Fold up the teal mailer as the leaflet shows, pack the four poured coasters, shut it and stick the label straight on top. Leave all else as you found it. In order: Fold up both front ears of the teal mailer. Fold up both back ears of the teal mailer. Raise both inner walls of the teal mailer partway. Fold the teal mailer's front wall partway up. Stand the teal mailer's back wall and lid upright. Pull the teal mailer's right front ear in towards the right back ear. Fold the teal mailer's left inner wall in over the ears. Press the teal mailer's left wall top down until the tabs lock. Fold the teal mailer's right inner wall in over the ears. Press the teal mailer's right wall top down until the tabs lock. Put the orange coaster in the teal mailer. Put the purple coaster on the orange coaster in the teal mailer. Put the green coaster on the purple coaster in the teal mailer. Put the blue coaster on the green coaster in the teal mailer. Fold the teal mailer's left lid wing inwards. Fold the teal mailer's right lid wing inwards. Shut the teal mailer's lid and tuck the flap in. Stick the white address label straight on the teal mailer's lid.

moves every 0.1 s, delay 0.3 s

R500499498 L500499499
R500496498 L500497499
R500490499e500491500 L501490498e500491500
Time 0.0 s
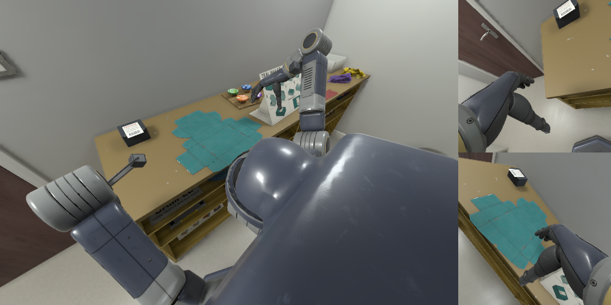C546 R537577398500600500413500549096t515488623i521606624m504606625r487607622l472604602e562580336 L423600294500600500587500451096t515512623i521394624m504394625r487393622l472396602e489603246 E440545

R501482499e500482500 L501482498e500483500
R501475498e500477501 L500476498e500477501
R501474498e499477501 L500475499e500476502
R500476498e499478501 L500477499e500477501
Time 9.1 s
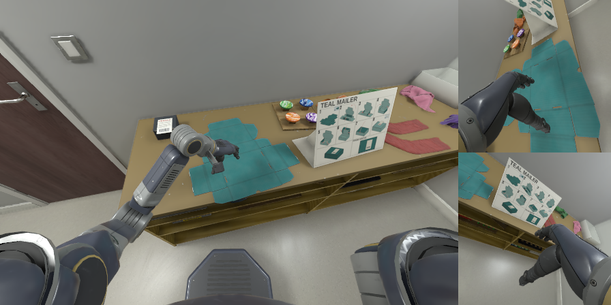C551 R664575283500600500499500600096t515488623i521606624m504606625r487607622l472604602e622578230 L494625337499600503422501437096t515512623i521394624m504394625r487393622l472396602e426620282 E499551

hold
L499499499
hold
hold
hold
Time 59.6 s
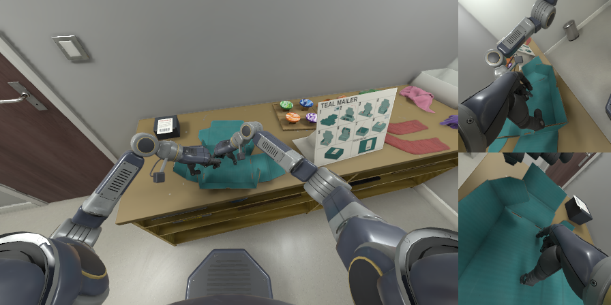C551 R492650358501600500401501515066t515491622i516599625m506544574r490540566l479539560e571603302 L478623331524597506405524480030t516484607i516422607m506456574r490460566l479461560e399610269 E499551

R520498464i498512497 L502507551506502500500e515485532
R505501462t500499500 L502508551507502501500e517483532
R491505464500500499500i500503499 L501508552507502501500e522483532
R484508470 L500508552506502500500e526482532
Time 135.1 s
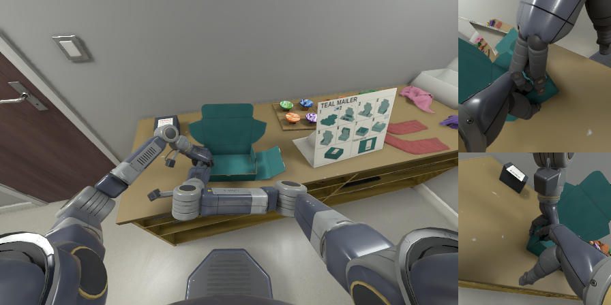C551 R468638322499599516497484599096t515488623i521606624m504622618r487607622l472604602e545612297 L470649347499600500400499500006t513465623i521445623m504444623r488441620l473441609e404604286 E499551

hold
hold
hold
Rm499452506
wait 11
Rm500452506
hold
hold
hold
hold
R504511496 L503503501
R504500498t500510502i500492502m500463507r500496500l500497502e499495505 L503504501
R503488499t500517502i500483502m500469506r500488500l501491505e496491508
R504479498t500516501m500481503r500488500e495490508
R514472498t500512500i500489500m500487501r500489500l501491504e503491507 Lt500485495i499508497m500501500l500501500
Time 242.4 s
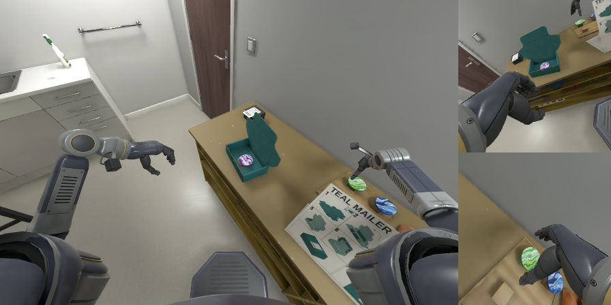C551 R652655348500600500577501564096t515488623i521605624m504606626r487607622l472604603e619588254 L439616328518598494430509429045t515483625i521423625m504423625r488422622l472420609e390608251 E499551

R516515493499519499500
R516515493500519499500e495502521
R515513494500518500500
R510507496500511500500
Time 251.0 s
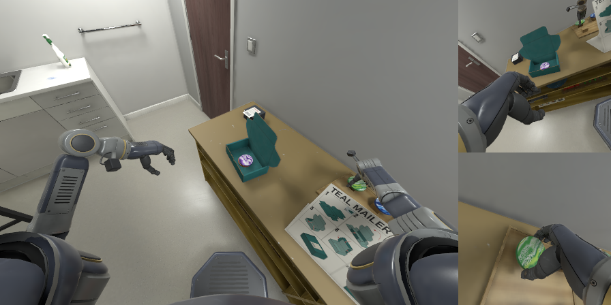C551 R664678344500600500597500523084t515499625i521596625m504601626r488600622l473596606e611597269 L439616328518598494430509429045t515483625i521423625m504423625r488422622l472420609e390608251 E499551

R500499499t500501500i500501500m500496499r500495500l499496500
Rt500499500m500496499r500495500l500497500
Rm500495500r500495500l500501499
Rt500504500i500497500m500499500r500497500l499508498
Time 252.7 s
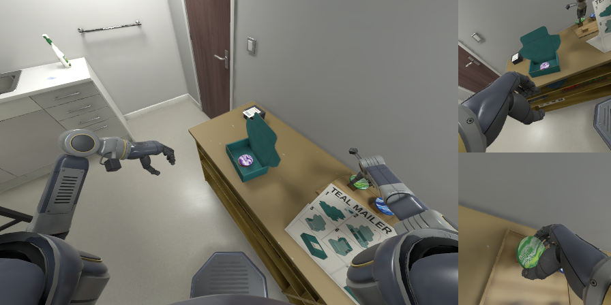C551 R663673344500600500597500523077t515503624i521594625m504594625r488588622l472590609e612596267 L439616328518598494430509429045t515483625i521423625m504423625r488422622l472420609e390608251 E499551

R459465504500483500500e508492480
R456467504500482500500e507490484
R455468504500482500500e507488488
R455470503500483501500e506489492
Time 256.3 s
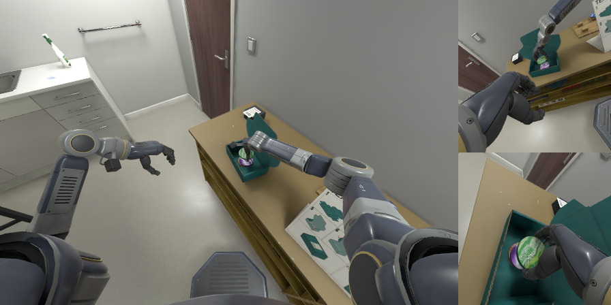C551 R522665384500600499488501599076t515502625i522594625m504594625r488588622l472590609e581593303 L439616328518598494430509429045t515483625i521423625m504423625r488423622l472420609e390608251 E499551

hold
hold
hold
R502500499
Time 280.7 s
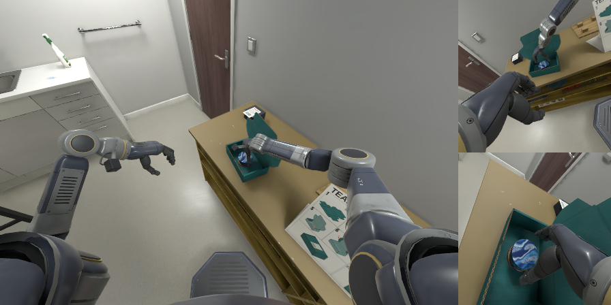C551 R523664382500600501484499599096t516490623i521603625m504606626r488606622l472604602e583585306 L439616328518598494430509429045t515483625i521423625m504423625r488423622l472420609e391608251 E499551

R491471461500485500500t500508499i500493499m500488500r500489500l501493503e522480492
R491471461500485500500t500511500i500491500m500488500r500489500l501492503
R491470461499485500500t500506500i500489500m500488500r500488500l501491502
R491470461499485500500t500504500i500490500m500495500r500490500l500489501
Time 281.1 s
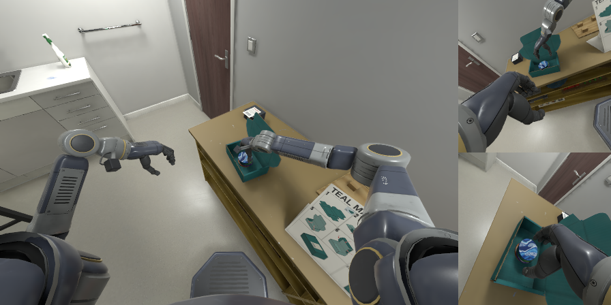C551 R519650367500600501464499593069t515507625i521591626m504591626r488592622l472595607e594577303 L439616328518598494430509429045t515483625i521423625m504423625r488422622l472420609e390608251 E499551

R491470461499485500500t500502500i500496500m500495500r500495500l500495500e514477493
R491470461500484500500t500502500i500496500m500496500r500497500l500496500e511475494
R490470461500484500500t500498500i500499500m500499500l500497500e509477494
R490470461499485500500t500504499i500496499m500499499e507477495
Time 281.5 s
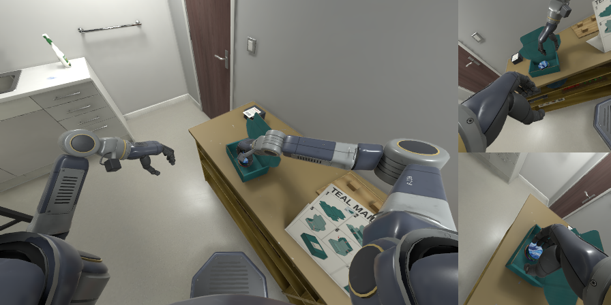C551 R516639353500600501447499585051t515514625i521579626m504581626r488579622l473583609e600571300 L439616328518598494430509429045t515483625i521423625m504423625r488423622l472420609e390608251 E499551

R492473464499486500500t500502500i500499500m500499500e506477494
R495483477500491500500t500505500i500497500m500498500e502488497
Rt500501500i500501500m500499500e501497499
hold
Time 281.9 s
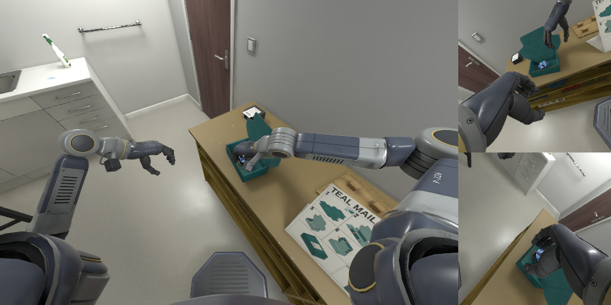C551 R512626336500600500429500570047t515515624i521576625m504578625r488578622l473580609e605560297 L439616328518598494430509429045t515483625i521423625m504423625r488423622l472420609e390608251 E499551

Rt500499500
hold
hold
B501502498
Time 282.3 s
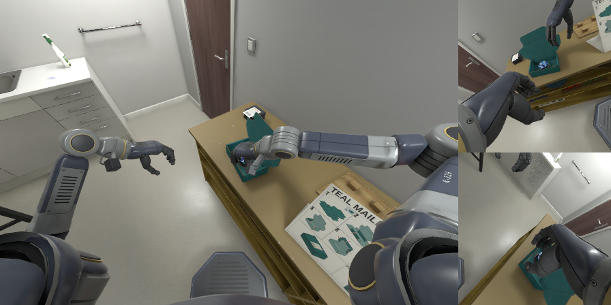C551 R511624333500600501425500566044t515518624i521576625m504577625r488578622l473580609e606557296 L439616328518598494430509429045t515483625i521423625m504423625r488422622l472420609e390608251 E499551

B502506493
B504512486
B507519479
B509526471
B511532464
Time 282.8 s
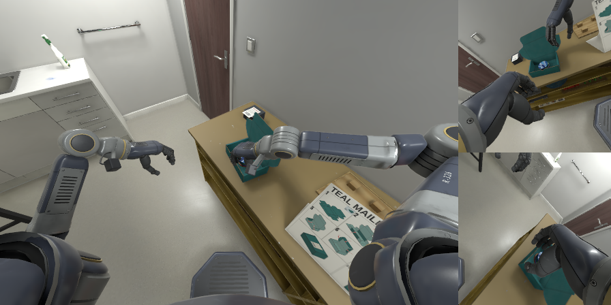C551 R511623333500600501425499566045t515517624i521577625m504577625r488578622l473580609e605557296 L439616328518598494430509429045t515483625i521423625m504423625r488423622l472420609e390608252 E499551

B514538458
B517543452
B518547446
B520550441
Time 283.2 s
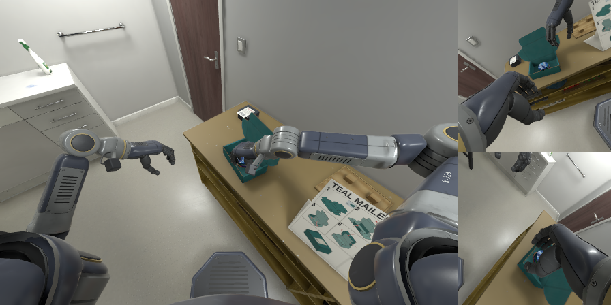C551 R511624333500600501425500566045t515517624i521577625m504577625r488578622l473580609e605557296 L439616328518598494430509429045t515483625i521423625m504423625r488422622l472420609e390608252 E499551

B522554437
B524558433
B524561430
B525563428
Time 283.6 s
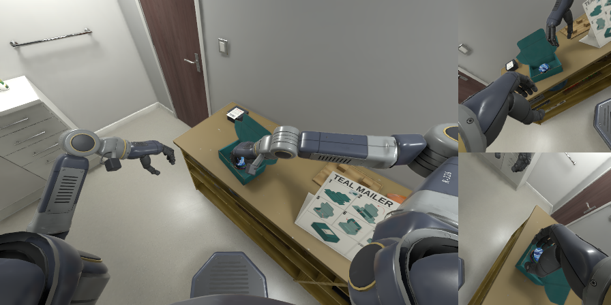C551 R511624333500600501425500566045t515517624i521577625m504577625r488578622l473580609e605557296 L439616328518598494430509429045t515483625i521423625m504423625r488422622l472420609e390608252 E499551

B526564426
B527565425
B527565425
B527565425
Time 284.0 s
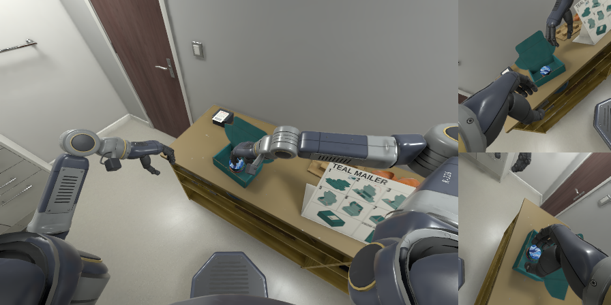C551 R511624333500600501425500566045t515517624i521577625m504577625r488578622l473580609e606557296 L439616328518598494430509429045t515483625i521423625m504423625r488423622l472420609e390608252 E499551

B526563426
B525561429
B524559432
B523556435
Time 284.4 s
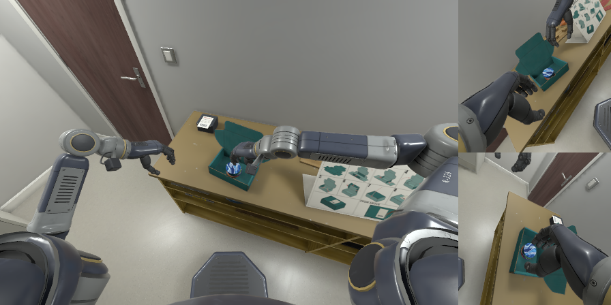C551 R511624333500600501425500566045t515517624i521577625m504577625r488578622l473580609e604557294 L440616328518598494430509429045t515483625i521423625m504423625r488422622l472420609e388608256 E499551

B521553439
B519549445
B517544450
B515538455
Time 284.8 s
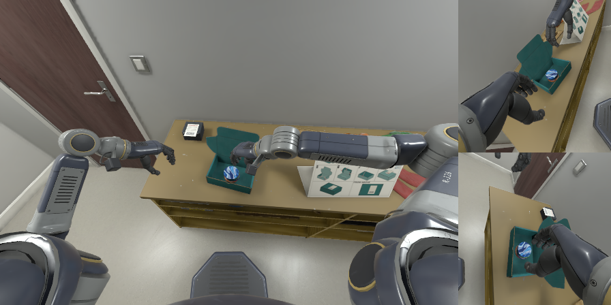C551 R511624333500600501425500566045t515517624i521577625m504577625r488578622l473580609e605557295 L440616328518598494430509429045t515483625i521423625m504423625r488423622l472420609e389608255 E499551

B512533462
B510528469
B507522475
R501499498 B505515482
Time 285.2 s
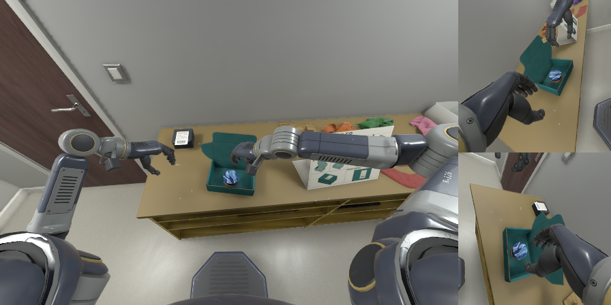C551 R511624333500600500425500566045t515517624i521577625m504577625r488578622l473580609e607557296 L440616328518598494430509429045t515483625i521423625m504423625r488422622l472420609e391608251 E499551

B503508490
hold
hold
hold
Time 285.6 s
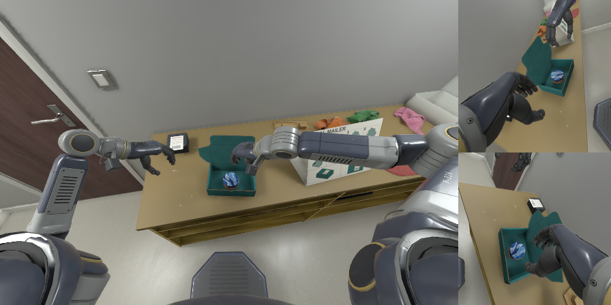C551 R511623333500600500425500566045t515517624i521577625m504577625r488578622l473580609e607557295 L440616328518598494430509429045t515483625i521423625m504423625r488422622l472420609e391608251 E499551

hold
hold
hold
R500502499 L500502499
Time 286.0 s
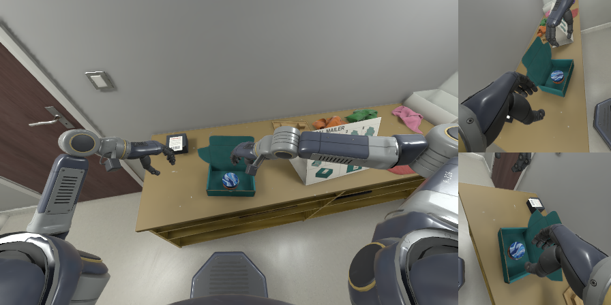C551 R511623333500600501425500566045t515517624i521577625m504577625r488578622l473580609e605557296 L439616328518598494430509429045t515483625i521423625m504423625r488422622l472420609e390608251 E499551

R501508499e500508500 L501507499e500508501
R501514498e500516500 L501514499e499515502
R501520498e500521500 L501520499e500520501
R500524499e499524501 L500524499e502522499
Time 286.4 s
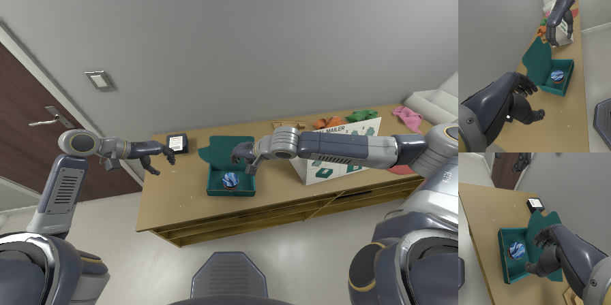C551 R511624333500600501425500566045t515517624i521577625m504577625r488578622l473580609e606558296 L440616328518598494430509429045t515483625i521423625m504423625r488423622l472420609e391608251 E499551

R500525500e499524501 L500525499e502523499
R500522499e499522501 L500522498e500521500
R501519499e500520500 L501519498e499520501
R501519498e500520500 L501519499e500520502
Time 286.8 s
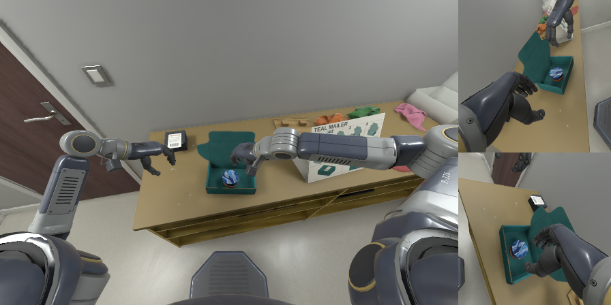C551 R511625333500600500425500566045t515517624i521577625m504577625r488578622l473580609e606559296 L439617328518598494430509429045t515483625i521423625m504423625r488423622l472420609e391609251 E499551

R501520499e500520500 L500519499e500520502
R500520499e499520501 L500519499e500520501
R500519499e499520501 L501519499e499519501
R500519499e500521500 L501520499e500520501
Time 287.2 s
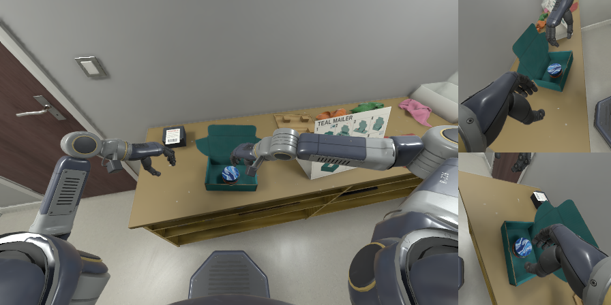C551 R511625333500600501425500566045t515517624i521577625m504577625r488578622l473580609e606559296 L440618328518598494430509429045t515483625i521423625m504423625r488423622l472420609e391609251 E499551

R501519499e500520500 L500519499e500520501
R501519499e500520500 L500519499e500519501
R500518499e500519500 L501518499e499518501
R500516499e500517500 L500516499e498517502
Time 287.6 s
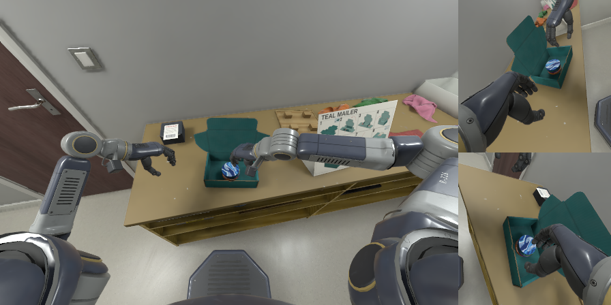C551 R511625333500600501425500566045t515517624i521577625m504577625r488578622l473580609e606559296 L440618328518598494430509429045t515483625i521423625m504423625r488422622l472420609e391609251 E499551

R500511499e500513500 L500510499e497514504
L500504499
hold
hold
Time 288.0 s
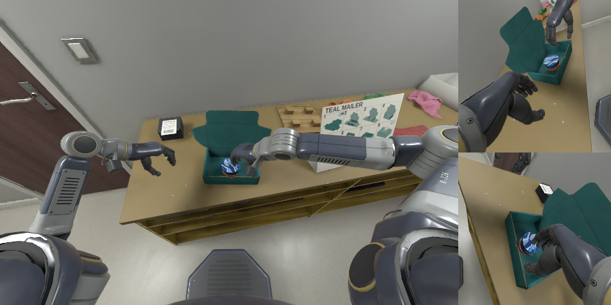C551 R511625333500600500425500566045t515517624i521577625m504577625r488578622l473580609e606558296 L439617328518598494430509429045t515483625i521423625m504423625r488422622l472420609e391609251 E499551

hold
L501500499
hold
Re502515498
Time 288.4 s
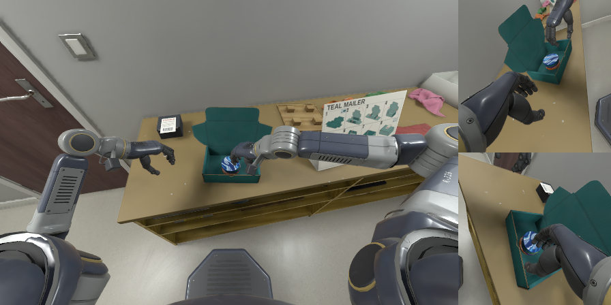C551 R511623333500600501425500566045t515517624i521577625m504577625r488578622l473580609e606557296 L439616328518598494430509429045t515483625i521423625m504423625r488422622l472420609e390608251 E499551

Re504532495
Re502538494
Re499537494
Re497538493
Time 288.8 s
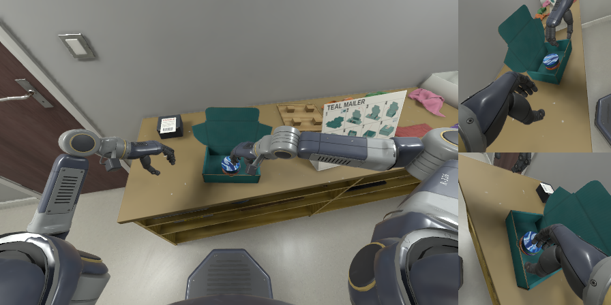C551 R511623333500600500425500566045t515517624i521577625m504577625r488578622l473580609e606560296 L440616328518598494430509429045t515483625i521423625m504423625r488422622l472420609e390608251 E499551

Re493538493
Re492536492
Re494525494
hold
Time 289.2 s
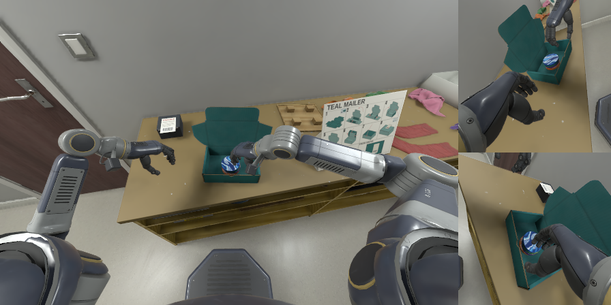C551 R511623333500600500425500566045t515517624i521577625m504577625r488578622l473580609e606576293 L440616328518598494430509429045t515483625i521423625m504423625r488422622l472420609e390608251 E499551

hold
R492505512500498500500 L501498504499496494500
R484511526500497500500 L503497510497491488500
R481514531500496500500 L503498513497489486500
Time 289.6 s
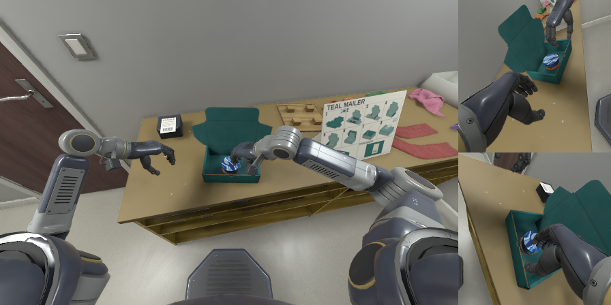C551 R511624333500600500425500566045t515517624i521577625m504577625r488578622l473580609e604587290 L440616328518598494430509429045t515483625i521423625m504423625r488422622l472420609e390608251 E499551

R482515529500496500500 L503498513497489486500
R487519521 L504497511497490486500
R492522512 L505497511497490486500
R497518504e496506500 L504497511497489486500
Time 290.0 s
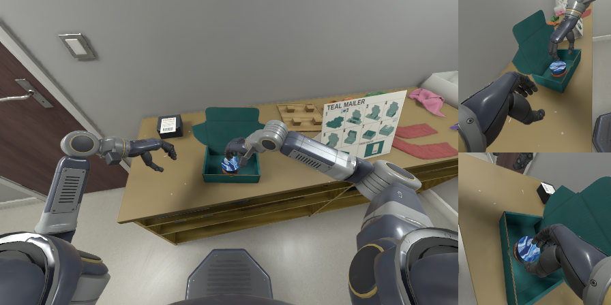C551 R504628344500600500422500563045t515517624i521577625m504577625r488578622l473580609e598587296 L441615332535593494442517420045t515483625i521423625m504423625r488423622l472420609e393611251 E499551

R500513500 L504498511497489486500
R501509500 L504498511498490486500
R501508499500499500500 L504498512498490486500e511509497
R501509499 L505498512497489486500
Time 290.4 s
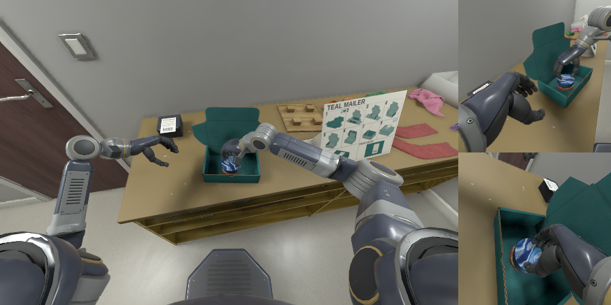C551 R501637349500600500421500562045t515517624i521577625m504577625r488578622l473580609e592590299 L444614338557582497462524411045t515483625i521423625m504423625r488423622l472420609e399617250 E499551

R501511499 L505499514497489486500
L505500518497490486500
Ri501502501 L506500522497490486500
L507501531498492489500
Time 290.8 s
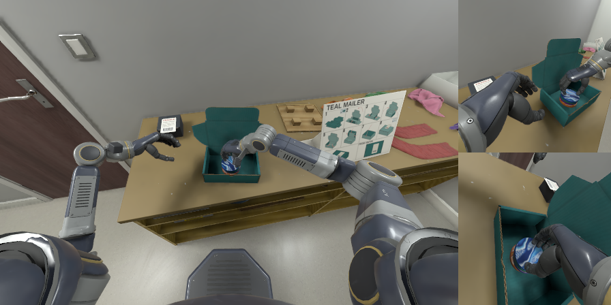C551 R501638350500600500421500561045t515516624i521576625m504576625r488578622l473580609e592591299 L446613344572570504479526406045t515483625i521423625m504423625r488423622l472420609e403620250 E499551

R502511498 L507503540499494493500
Rt499502501 L506505544499497497500e490487531
L505505545e489483536
Ri500503500 L505505546e494482538
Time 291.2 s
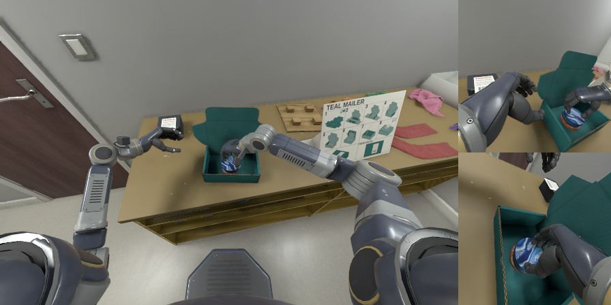C551 R501638350500600500421500561045t516516624i521575625m504576625r488578622l473580609e592591300 L449612356582556511496525403045t515483625i521423625m504423625r488423622l472420609e408623253 E499551

Rt499502500 L507505545e500483538
L514505536e504487531
Ri500504501 L521505525e507492523
Rt499503500 L527505513
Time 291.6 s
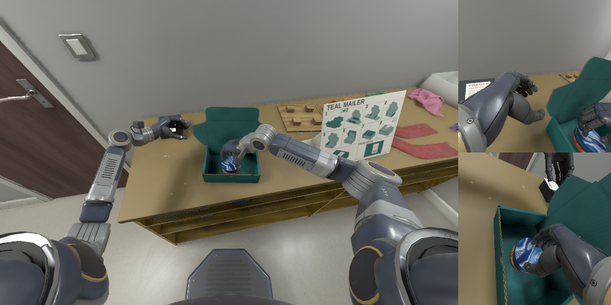C551 R501638350500600500421500561045t515516625i521576625m504577625r488578622l473580609e592591299 L451615376583554512498524403045t515483625i521423625m504423625r488423622l472420609e404616268 E499551

L528505503
L518503499
Ri501504501 L506501500
hold
